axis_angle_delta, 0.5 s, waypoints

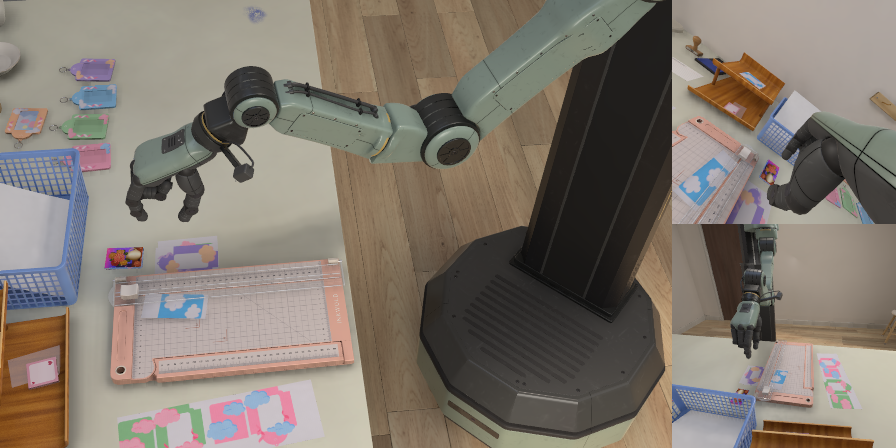R 704 -436 146, 10 -10 -99, 71 -69 14, 28, tips 19 23 148, 19 89 150, 8 52 89, -13 48 80. Camera 1242 337 1173, -51 -40 -76, -63 78 1

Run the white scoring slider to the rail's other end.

done
